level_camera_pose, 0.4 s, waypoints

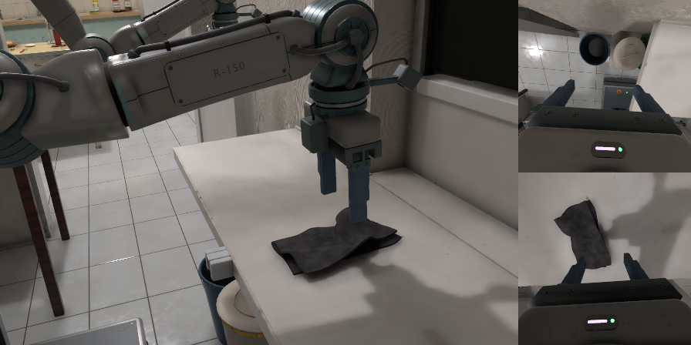R 92 268 544, 5 100 5, 32 4 -95, 70. L -93 233 1272, 0 100 0, 32 0 -95, 110. Camera 1185, -2 39 92, 100 6 0
R523567386505600505532504405070 L477558568500600500532500405110

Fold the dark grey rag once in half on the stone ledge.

R517573383504600506499506400060
